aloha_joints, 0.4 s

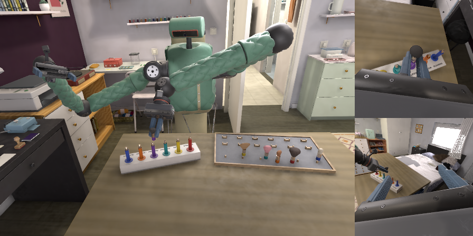R joints 18 65 25 113 110 -57 137, 665 -549 351, 74 67 -7, 64 -67 37, 110. L joints 118 14 -111 109 -124 62 94, 783 -179 139, 75 -21 -63, -28 -96 0, 13. Torso joints 451. Base. Camera 1467 -62 555, -89 -3 -46, -1 100 -5
[2.052, 0.245, -1.937, 1.897, -2.160, 1.080, 1.644, 0.12, 0.312, 1.128, 0.437, 1.965, 1.927, -0.999, 2.397, 1.00, 0.451, 0.000, 0.000, 0.000]

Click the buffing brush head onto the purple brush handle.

[2.040, 0.232, -1.940, 1.890, -2.175, 1.080, 1.655, 0.00, 0.311, 1.126, 0.438, 1.965, 1.927, -0.999, 2.396, 1.00, 0.452, 0.000, 0.000, 0.000]
